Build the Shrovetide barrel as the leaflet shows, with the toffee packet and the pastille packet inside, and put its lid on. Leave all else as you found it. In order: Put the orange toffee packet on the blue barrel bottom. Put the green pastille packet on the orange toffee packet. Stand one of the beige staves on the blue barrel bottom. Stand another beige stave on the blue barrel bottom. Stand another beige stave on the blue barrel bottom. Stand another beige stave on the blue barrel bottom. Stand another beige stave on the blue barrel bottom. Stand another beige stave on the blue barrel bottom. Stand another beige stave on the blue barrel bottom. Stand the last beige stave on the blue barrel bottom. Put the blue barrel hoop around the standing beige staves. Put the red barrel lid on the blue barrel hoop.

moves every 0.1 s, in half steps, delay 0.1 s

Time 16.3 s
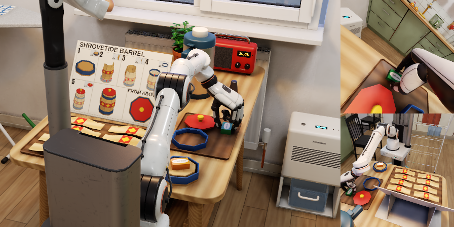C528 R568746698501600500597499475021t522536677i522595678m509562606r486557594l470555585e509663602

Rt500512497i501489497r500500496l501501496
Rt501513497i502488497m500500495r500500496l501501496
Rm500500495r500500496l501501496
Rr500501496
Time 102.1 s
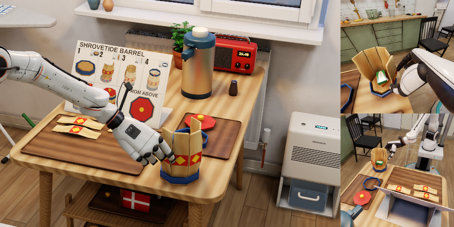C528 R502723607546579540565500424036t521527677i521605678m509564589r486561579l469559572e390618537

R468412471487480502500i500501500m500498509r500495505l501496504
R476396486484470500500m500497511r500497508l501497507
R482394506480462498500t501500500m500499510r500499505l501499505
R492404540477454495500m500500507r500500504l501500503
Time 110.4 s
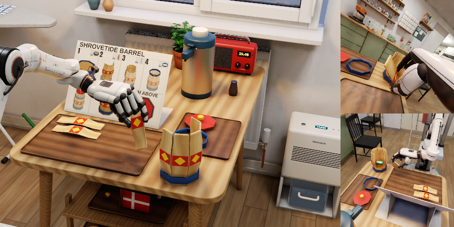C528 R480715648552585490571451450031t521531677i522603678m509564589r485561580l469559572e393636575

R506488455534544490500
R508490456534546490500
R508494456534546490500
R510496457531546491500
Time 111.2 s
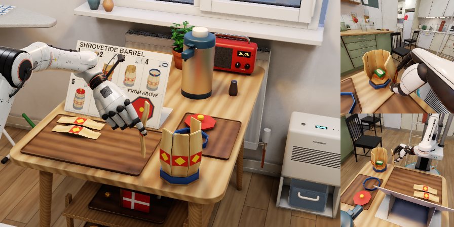C528 R486713630561579495512484402031t521531677i522603678m509564589r485561580l469559572e399637575

R537504466527542490500
R540510473520532491500
R544514482510516495500
R534514490
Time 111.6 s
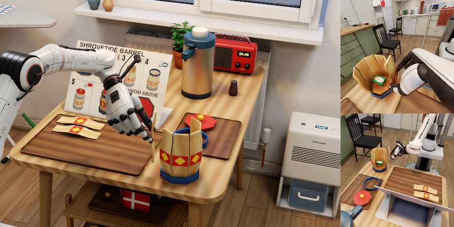C528 R495715624564576492489499401031t521531677i522603678m509564589r485561580l469559572e406641576

R516504496500500500500
hold
hold
hold
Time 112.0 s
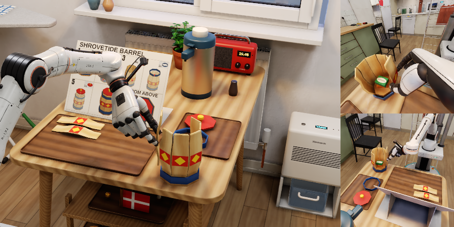C528 R497716624564576492488499401031t521531677i522603678m509564589r485561580l469559572e407642576

R502500497502500497500
R503502495503500495500
R504504493502500492500
R506504494
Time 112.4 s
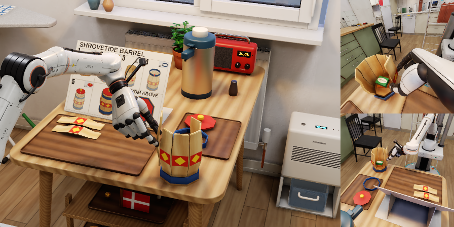C528 R498716623567574493488501401031t521531677i522603678m509564589r485561580l469559572e406641575

R508504495501500498500
R508504498
R505504499
R504504498
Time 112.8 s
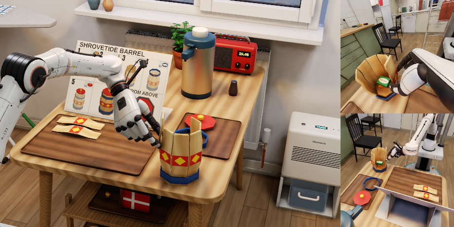C528 R500718623567574493488502401031t521531677i522603678m509564589r485561580l469559572e407641576

R501504498
R499506497
R498504499
R498504499
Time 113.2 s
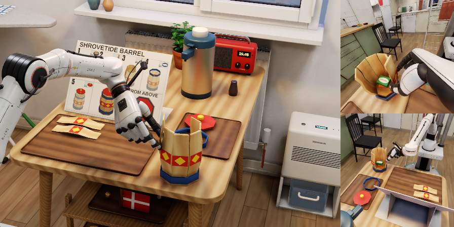C528 R500719623567574493488502401031t521531677i522603678m509564589r485561580l469559572e408642576

R500504500
R501504498
R499502497
R498502499
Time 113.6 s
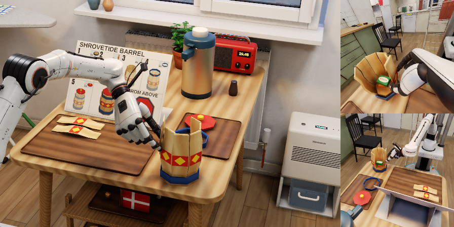C528 R500720623567574493488502401031t521531677i522603678m509564589r485561580l469559572e408642576

R498504499
R498504499
R499504497
R499506497
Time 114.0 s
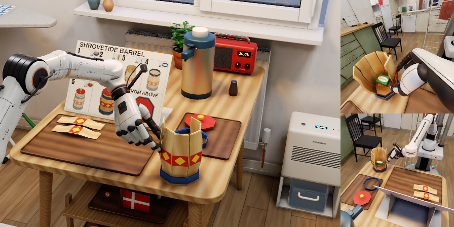C528 R500721623567574493488502401031t521531677i522603678m509564589r485561580l469559572e408643577

R499508497
R498508499
R498506499
hold
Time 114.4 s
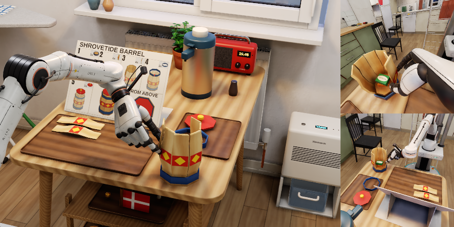C528 R500723623567574493488502401031t521531677i522603678m509564589r485561580l469559572e408643577

R501500498
hold
hold
R498502499t502512498i501488498
R498504499t500505499i500495499
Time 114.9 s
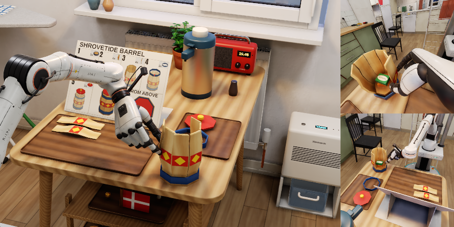C528 R500724623567574493488502401031t521531677i522603678m509564589r485561580l469559572e408643577

R497504498t500499500i500501500
R494500499i500501500
R476492502t500498500i500502500
R455484505501496503500t500498500i500502500
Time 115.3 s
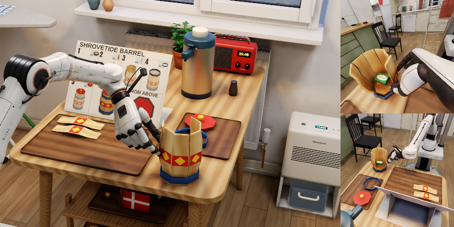C528 R499725623567574493488502401034t522529677i522605678m509564589r485561580l469559572e407643577

R445478521501480514500t500496500i500503500m500499503r500499502l500499502
R450478533501464526500m500499508r500500505
R457482540502458532500t500498500i500501500m500497510r500498505l501497507
R465486539502454532500m500499510r501496506l501499504
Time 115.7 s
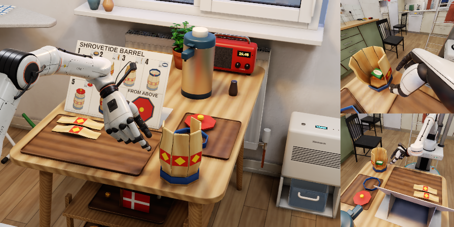C528 R488721630558582505507502400038t521526677i522608678m509562594r485560583l468558574e400635571

R471486541502452532500m500500508r500496506l502497505
R473486540505450531500m500501506r500498505l501498504
R476488539506448529500l501498504
R478490536508448526500r500500503
